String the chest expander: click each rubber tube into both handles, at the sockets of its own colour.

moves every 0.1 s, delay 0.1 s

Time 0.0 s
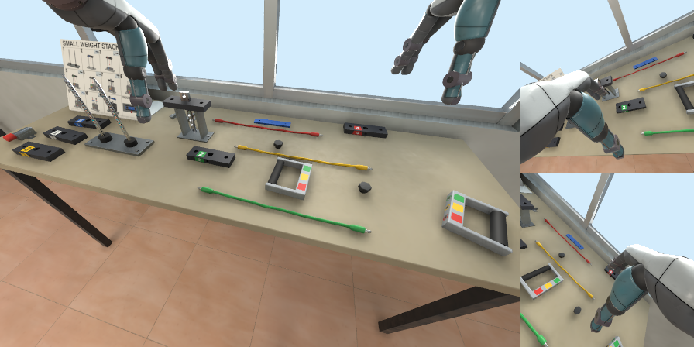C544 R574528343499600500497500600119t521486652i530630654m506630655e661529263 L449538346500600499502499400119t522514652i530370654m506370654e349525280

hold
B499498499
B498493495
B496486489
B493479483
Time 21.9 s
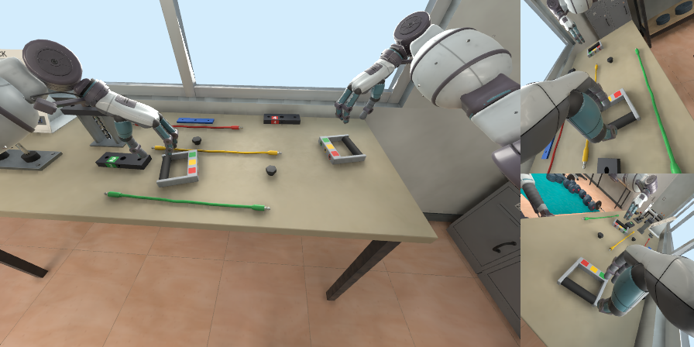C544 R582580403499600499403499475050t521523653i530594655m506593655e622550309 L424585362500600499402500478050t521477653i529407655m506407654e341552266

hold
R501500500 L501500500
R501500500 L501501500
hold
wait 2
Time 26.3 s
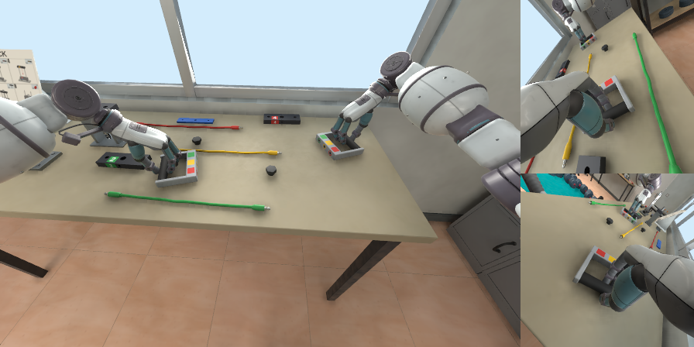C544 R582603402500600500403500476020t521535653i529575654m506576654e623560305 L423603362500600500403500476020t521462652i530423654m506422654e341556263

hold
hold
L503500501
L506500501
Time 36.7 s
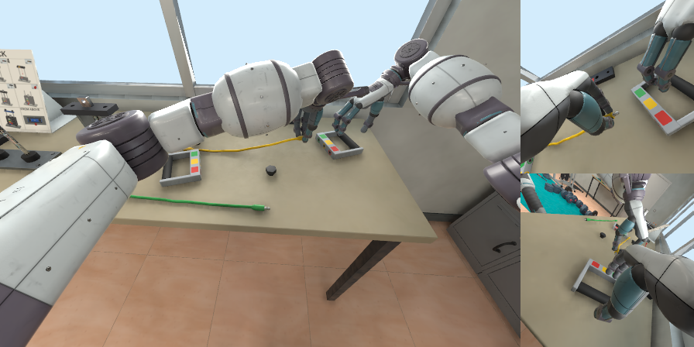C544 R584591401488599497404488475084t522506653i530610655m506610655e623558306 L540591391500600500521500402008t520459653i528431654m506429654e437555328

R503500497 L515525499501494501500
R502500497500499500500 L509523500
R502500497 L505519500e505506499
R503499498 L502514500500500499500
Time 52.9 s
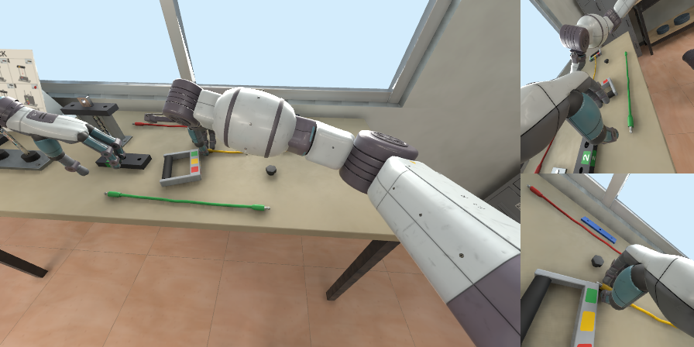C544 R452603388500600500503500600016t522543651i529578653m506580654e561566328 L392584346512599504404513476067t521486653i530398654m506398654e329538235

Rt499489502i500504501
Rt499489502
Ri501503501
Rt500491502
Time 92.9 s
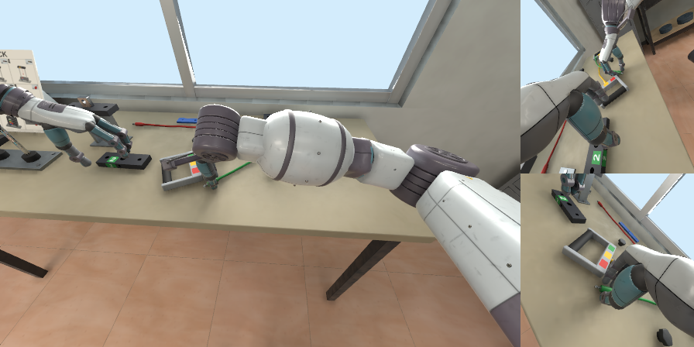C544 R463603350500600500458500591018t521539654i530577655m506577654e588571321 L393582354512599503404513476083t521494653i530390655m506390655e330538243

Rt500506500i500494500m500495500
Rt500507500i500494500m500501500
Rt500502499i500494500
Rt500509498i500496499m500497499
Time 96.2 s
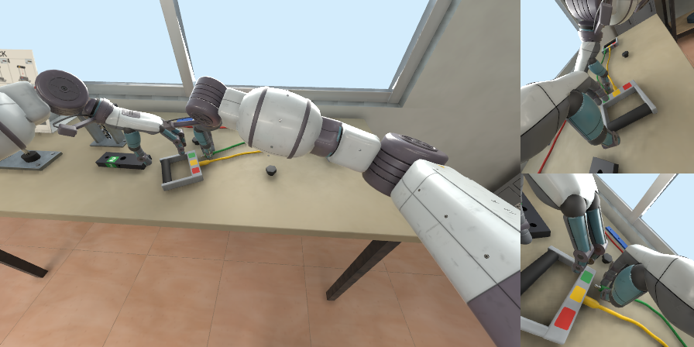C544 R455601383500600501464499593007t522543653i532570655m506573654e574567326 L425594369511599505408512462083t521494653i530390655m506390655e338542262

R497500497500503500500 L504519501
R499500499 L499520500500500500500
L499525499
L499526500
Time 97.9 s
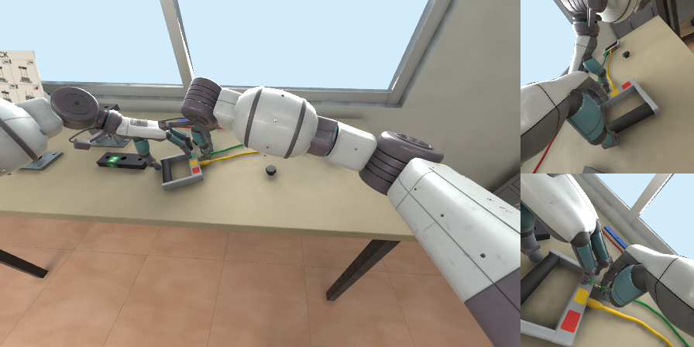C544 R453601383500600501468499595007t522543653i532570655m506573654e572567327 L428600371518598509409520463084t521494653i530390655m506390654e338545263

R495503502 Li501502500m499500504
R494503501
R494502500500502500500
R493502499 Lm499499504
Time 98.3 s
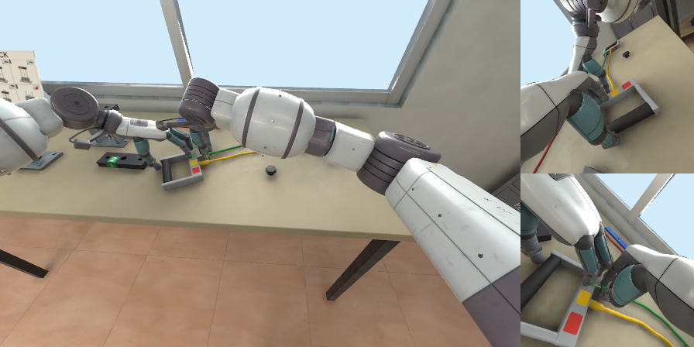C544 R452601383500600501468499595007t521543653i532570655m506573655e571567328 L428600371518598509409520463083t521494653i530390655m506390654e338545263

R491502498499502500500
R491504498499503500500t504520492i498487494 L501524501
R493507499499503500500t504512496i498492497m500496499 Li500500499m499498504
R494508500499503500500t504508498i499495498m500500501 Lm499497504
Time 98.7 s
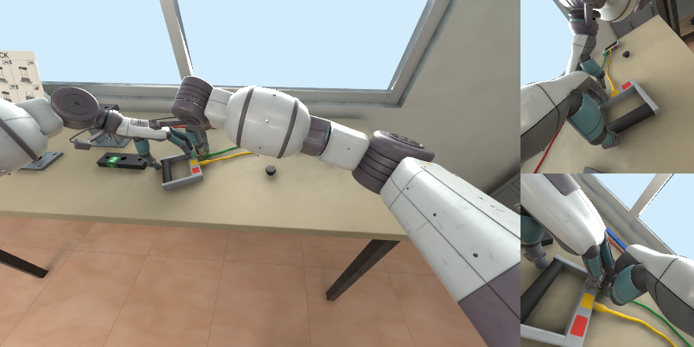C544 R449600382500600501472499596000t519555650i531564653m506567652e568567328 L428600371517598510409520463083t521494653i530391655m506391654e338545264

Rt503503499i499497499m500502501
R497508501t503504499m500501501
Rt503505498i500495498 Li499499501m499496504
Rt503507498i500494498
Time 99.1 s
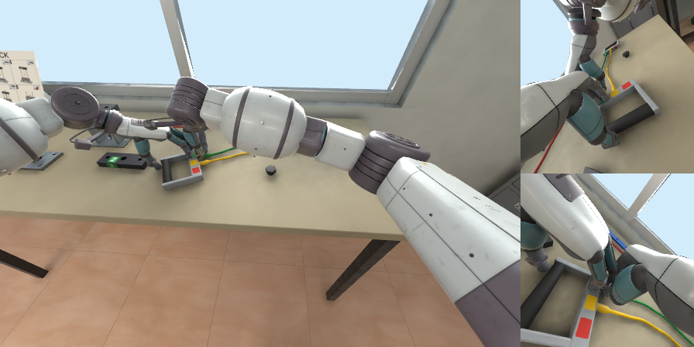C544 R448600381500600501474499597000t519553650i529565653m506567652e566567328 L428600371517598510409519463083t521494653i530391654m506391654e338545264

L501524501i500502500m500500502
R498504502t503501499i500499499m500503501 L502524502i500501500m500500501
R499501503t502491502i500507501m500508503 L503524502t501493500i500505500m500503500
R499501503t502484502i500513501m500511502 L503524502t501481499i500511500m500506500
Rt502485503m500510502 Lt502470498i500518500m500510500
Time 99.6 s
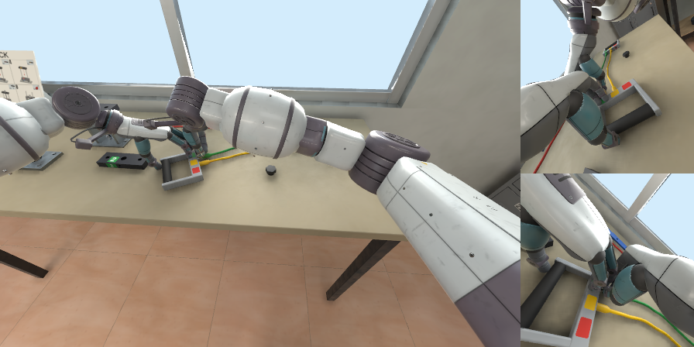C544 R448600381500600501474499597000t520553650i530566653m506568652e566567328 L429600371517598510409519463082t521494653i530391654m506392653e338545264

Ri500511501m500505501 Lt502469498i500519500
R501504503500498500500i500507501 Lt502472498i500518500m500510500
R507511505500492500500i500505501 Lt501475499i500516500m500509501
R513517507499488500500e523503495 Lt501477499i500515500
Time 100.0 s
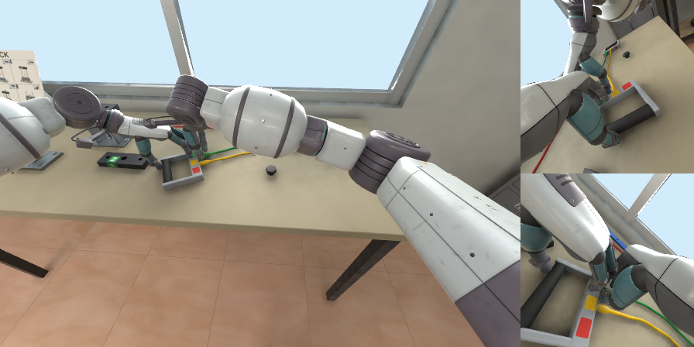C544 R449599381500600501473499596021t522538653i530580654m506579655e567567328 L429600372518598508409520463080t521493653i530392654m506392653e339545264

R511514507499490500500i500499500 Lt501479499i500514500m500508501
R505507505i500497500
Rt499498500 Lt501480499i500513500
Lt502481499i500512500
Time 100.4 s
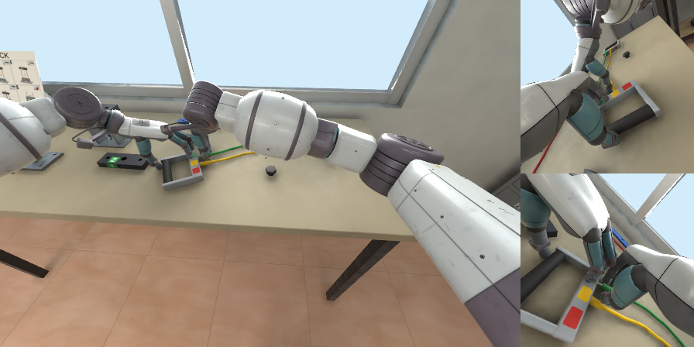C544 R452603382500600501461499592021t522539653i530581655m506579655e573568327 L429600372518598508409519463080t521493653i530392654m506393653e339546264

hold
Rt500500501i500497500m500498500 Lt501483500i500511501m500506501
Rt500503501i500493500m500494500 Lt501484500i500510500
Rt500504500 Lt501486500i500508500m500505501
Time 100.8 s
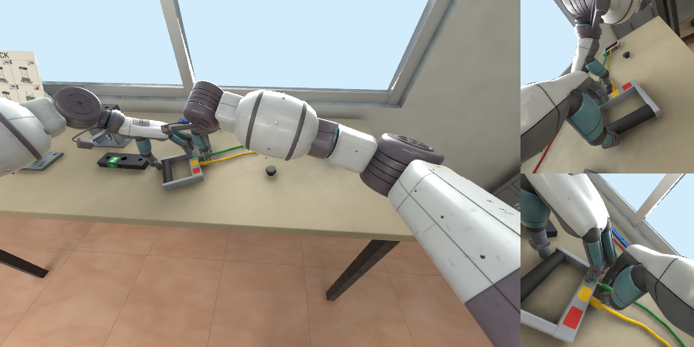C544 R452603382500600501462499592019t522539653i530578655m506578655e573568327 L429600372518598509409520463081t521494653i530392654m506393653e339546265

Rt500506500m500494500
Rt500507499i500500499m500494499
Rt500501499m500494499 Lt501487500i500507501
Rt500508498i500492498m500497499 Lt501488500m500504501
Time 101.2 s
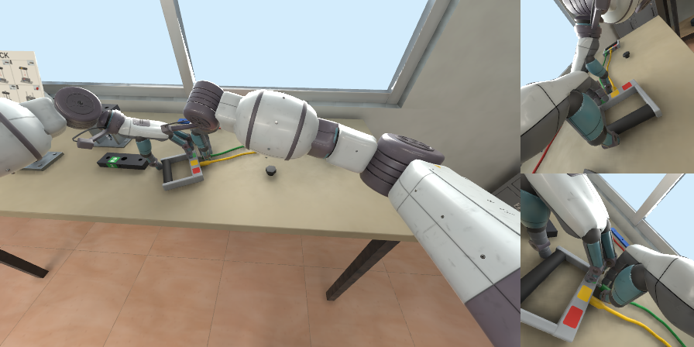C544 R452603382500600501462500592012t522541654i530575655m506572655e573568327 L429600372517598509409519463081t521494653i530392654m506393653e339546265

Rt502522493i500483495m500494497 Lt501489500
Rt504535486i499476491m500490495
Rt504538483i499475489m501489494 Lt501487500m500505501
Rt504538483i499474489m501488494 Li500508500
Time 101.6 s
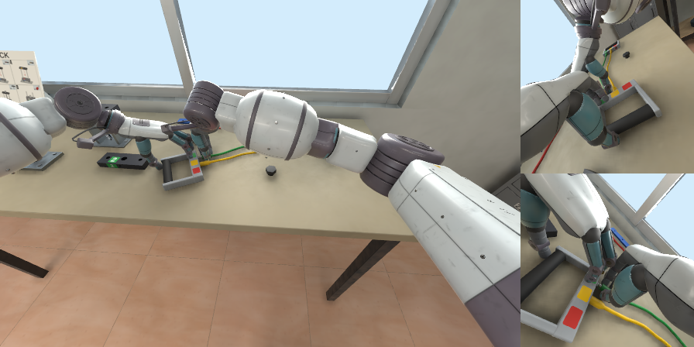C544 R452603382500600501462500592008t521543653i529573655m505570655e573568327 L429600372518598508409520463081t521494653i530392654m506393653e339546265

R498502502501501498500
R496500501501502496500t505536484
R493500499502503494500t504537484m501487494
R490499497502503494500 L502524501t501488500i500506501
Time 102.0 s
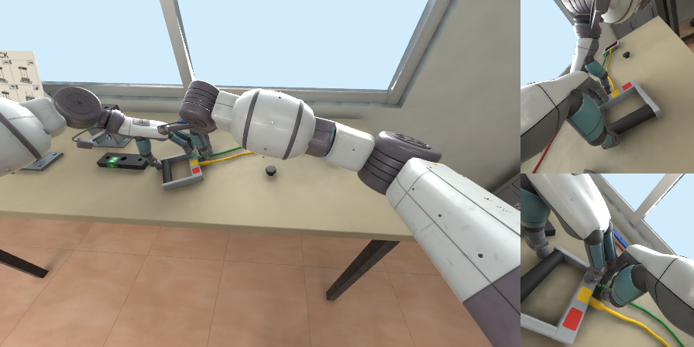C544 R452603382504600502464500593007t522544653i534572655m506571654e571567327 L429600372518598508409519463081t521494653i530392654m506393653e339545264

R489500496501504496500 Lt501490500m500503501
R488500496500504498500 L503524501i500505501
R488501496500504499500 L503524501t501491501i500503501
R488502496500503500500 L503524501t501492501i500502501m500501502
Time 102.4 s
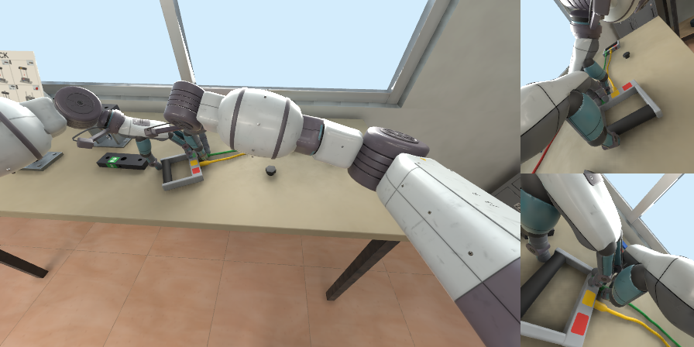C544 R450602381510599504471499596006t520545653i535572655m506572655e565565329 L429600372518598508409520463081t521496653i530393654m506394653e339546265

R489502496499502501500 Lt500493501i500501501
R489502496499500501500 Lt500490501i500502501
Rt508532486 Lt501485500i500504500m500502501
Rt508523490i495479491m500487494 Lt501479500i500509501m500504501
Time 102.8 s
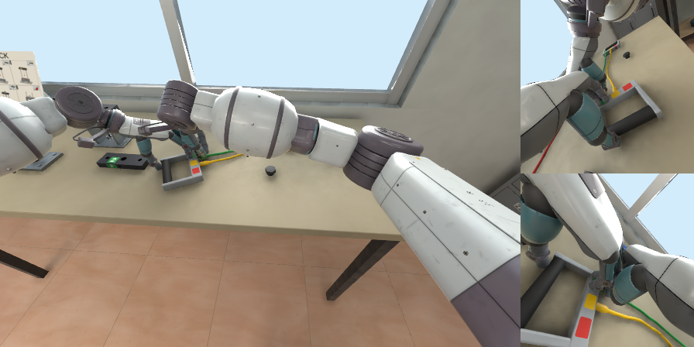C544 R449601381510599504475499597000t517554650i534569654m506571655e562564329 L429600372517598508409519463081t521497653i530394654m506395653e339546265

R493507497499497501500 Lt501472499i500513500m500506501
R497505500499491500500t507514494i497486494m500492496 L500525500t501474499i500512500
R503505504499487500500t506496501i501502499m500502499 L499525500t501477499i500511500m500505500
R504505505499490500500t505483503i501511501m500510500 Lt501479499i500511500
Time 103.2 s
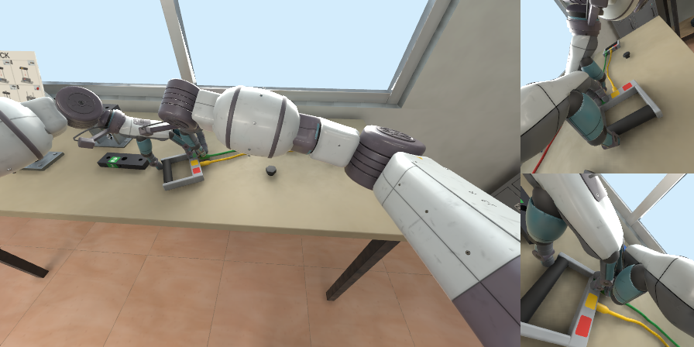C544 R449600381510599505468499595000t517555650i529566653m506568654e563564330 L430600372518598508409519463080t521494653i530393654m506394653e339546265

R503506505498495501500t503481503i500513501m500511501e510499499 L500524500t501482500i500510501m500506501
R506510505497498505500t502483503i500513502 Lt501486500i500508500m500505501
R510512506496500509500t500493502i500506501 Lt501489500i500507500m500504501
R510510506496500508500t500499500i500501500 Lt501489500m500505501
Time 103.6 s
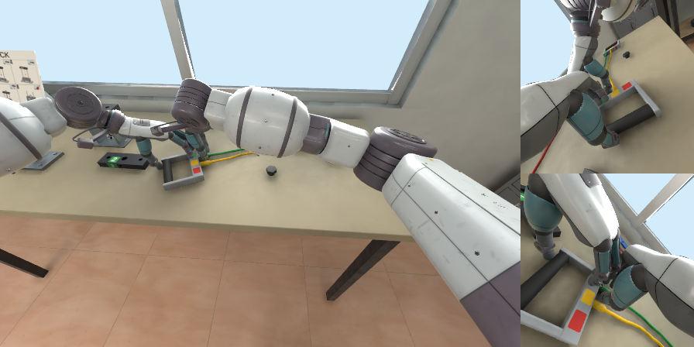C544 R451602382505600503461499592022t522537653i530580655m506579654e569565329 L430600372518598508409520463081t521493653i530391654m506392653e339546265

R504505504498500504500i500498500 Li500508501
Rt499498500 Lt501489500i500507501
Lt501490500i500506501m500504501
Rt500499501i500498500m500498500 Lm500504501
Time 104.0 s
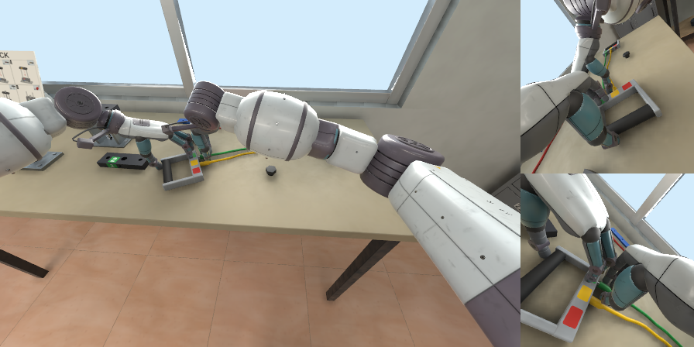C544 R452603382500600501462499592020t521539653i530579655m506579654e573568327 L429600372518598508409519463081t521494653i530392654m506393653e339546265

Rt501503501i500495500m500495500
Ri500494500
Rt501505500i500494500m500495500 Lt501491500i500505500
Rt501506500i500500499m500495500
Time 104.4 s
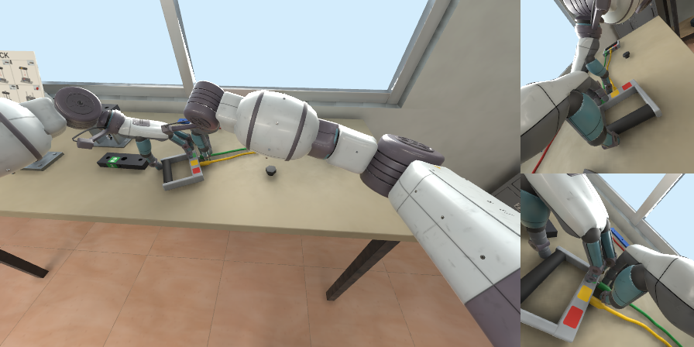C544 R452603382500600501462499592014t521540654i530575655m506574654e573568327 L429600372518598508409519463081t521494653i530392654m506393653e339546265

Rt500501499m500495500
Rm500495500 Lt501492501i500505501m500503502
Rt501511497i500493498m500497498 Li500504501
Rt504531488i499480493m501491495 Lt501493501i500503501
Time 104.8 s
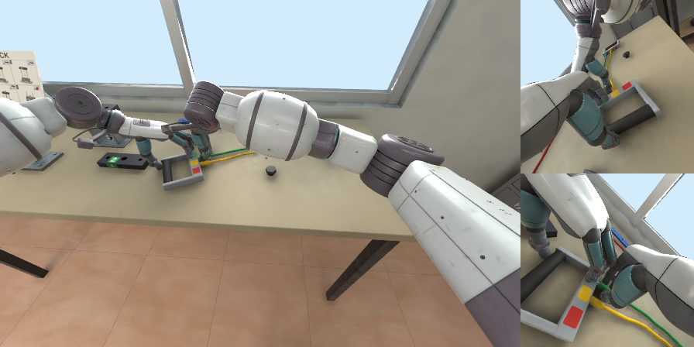C544 R452603382500600501462499592012t521541653i530576654m506570655e573568327 L429600372517598508409519463081t521494653i530392654m506393653e339546265

Rt505541483i499474490m501489494 Lt501492500i500504501
R499504503m501488494 Lt501486500i500508501m500505501
R497504502t505539482i500474489 Lt501479499i500513500m500507501
R494503501500502499500t506542480i501472488m501486493 Lt502477499i500514500m500508501
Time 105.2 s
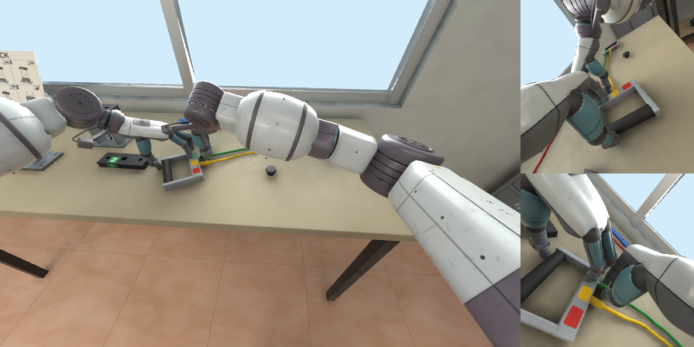C544 R452603382500600501462499592007t520545653i528574654m506571654e573568327 L429600372517598508409519463081t521494653i530392654m506393653e339546265

R491502499500505499500t508546476i501469486m501484492 L502524501t501479499i500513500
R488501498500507498500t509551471i502466483m501482490 Lt501481500i500511501m500506501
R486501496500508498500t510552471i502466483 L503524502t501484500i500509501
R483501494500507499500m500481490 L504524502t501486500i500507501m500504501
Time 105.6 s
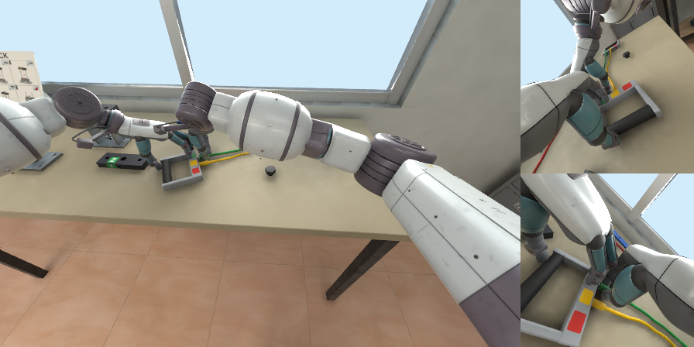C544 R451603382502600501468499595007t518545653i529573654m507571655e569568328 L429600372517598508409519463080t521495653i530393654m506394653e339546264

R485501494500504500500 Lt501486500i500506500m500503501
Li500505500
Rt515551471i500465482m505478489 Lt501486500i500503500m500501501
Lt501488501i500502501m500500502
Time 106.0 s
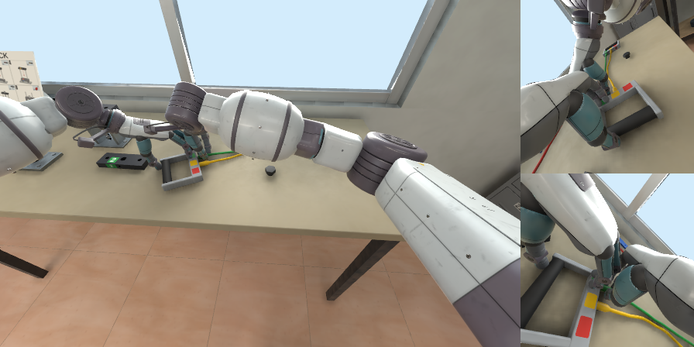C544 R449602381504600502476499597005t513547652i529572654m501573655e565567328 L430600372517598508409519463081t521497653i530395654m506396653e339546265

Lt501489501i500501501
R489503496499499501500 Lt501487501i500502501
R487503494499501500500 L502525501t501470499i500513500m500506501
R485504493499504500500e486498502 L503525501t503451493i499526498m500513499
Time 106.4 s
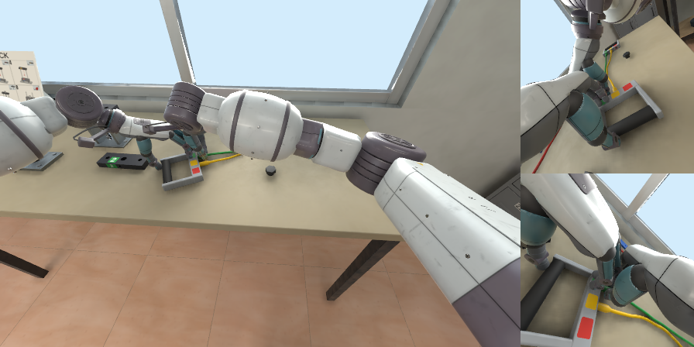C544 R449602381504600502477499597005t514547652i529571654m511574656e565567328 L430600372517598508409519463081t521497653i530395654m506396653e339546265

R483504493499505500500 L504525501t505437486i499535495m500517498
R481504492499504501500
R481504491499502501500 L504525502i500535494m500514498
R484508492498501501500t517538478i500470484m495478489 Lt504443488i500532495m500502500
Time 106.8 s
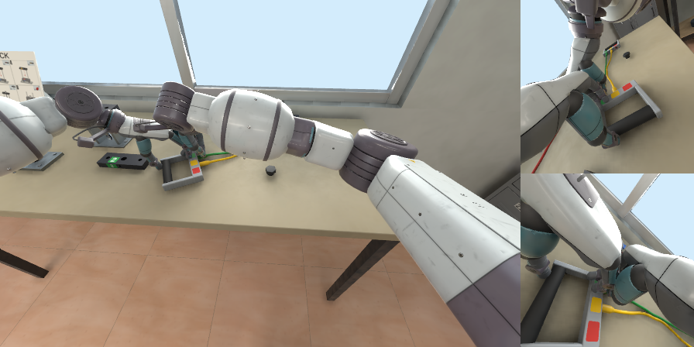C544 R447601381505600502487498599000t511557648i528569654m512574656e560566329 L429600372518598508409519463069t521493653i529396654m506411651e339546265

Lt504452491i500527497m500497501
Lt503458494i500520499m500494502
Lt502465496i500514500m500493502
Rt516535480i500471485m501478490 Lt501473498i500509501m500492502
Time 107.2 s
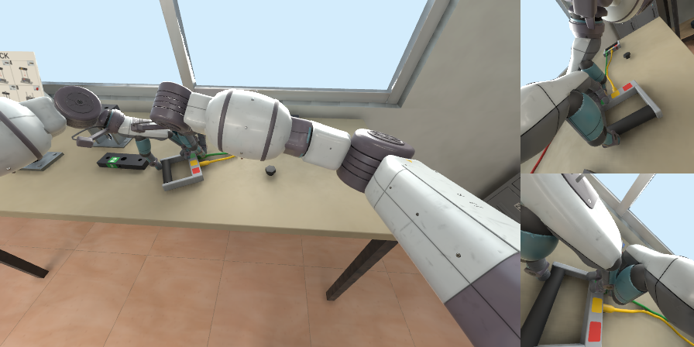C544 R447601380505600502489499599000t510557648i529570654m506574655e559566329 L429600372518598507409519462068t521494653i530400653m506411651e339546265

R485508494 Lt501477499i500506501m500492502
R490508496498491502500 L502522501t501481500i500502501m500491502
R495508499498484502500t516534481i500472486 L497518499t500491501i500493502m500488502
R501509501498480502500 L493513497t499500500i500487501m500485501
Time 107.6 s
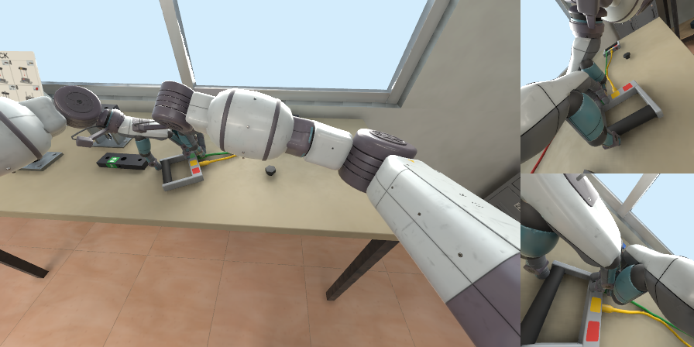C544 R447601380505600502483499599000t512557649i529569654m509574655e560566329 L429600371518598507409519463074t522494653i530399654m506401653e339546265

R505509503499480502500 L491510496t499504500i500488501m500486501
R504510503499487502500e519502497 L493509498t499507499i500490500m500488500
R503511503499494501500t511531484i500479490m497483492 Lt500504500i500494500m500492500
Rt510530485i500480491m498485493 L500508501
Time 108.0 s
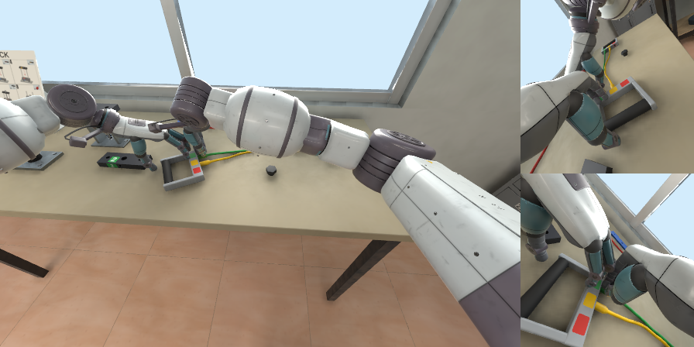C544 R449600381502600502463499593000t516556650i529565652m509570655e568566328 L426600370514599506409516463090t521497653i530386655m506387654e338545263

Rt509525488i500483492m499486494 Lm500496501
Rt508521491i500486494m501489495
Rt508517493i500489495m500490495 Li501501500m500497501
Rt507514495i499491496m500492496 Lt500502500i501499500m500495502
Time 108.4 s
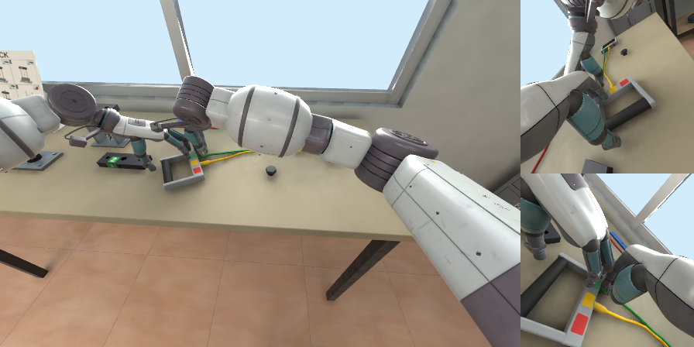C544 R449600381502600502462498593000t517556650i530565653m507569655e569565328 L426600370513599507408515463092t521498653i530384655m506386654e338544263

Rt506509496i499494497m500495497 L500505501t500503500i501498500m500493502
R500513501t505496501i500504500m500503499 L499501501
R500512501t504483503i500514502m500511500 L499497501t500501500i499500500m500493501
Rt504480503i500516502m500513500 L499494501i499502500m500494500
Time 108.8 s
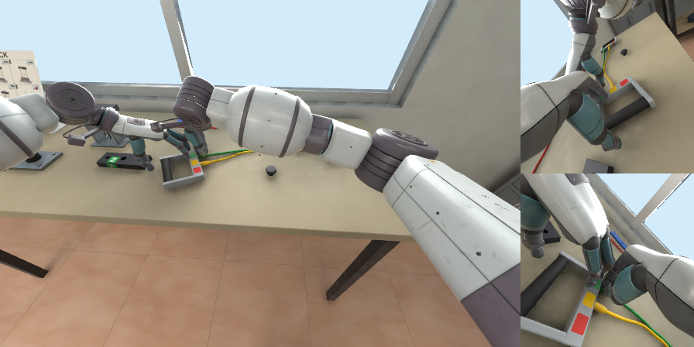C544 R449600381502600502462499593000t518554650i530566652m506570654e569565328 L425599369513599506408514463097t521500653i530382655m506384655e338544262

R499505500t504478504i500516503 L499491500
R499495500t503484502i500508501 L498489499i500501500m500500499
R500483499t501495500i500502500 L497483498m500504500e499491499
R500477499i500498500 L496478498
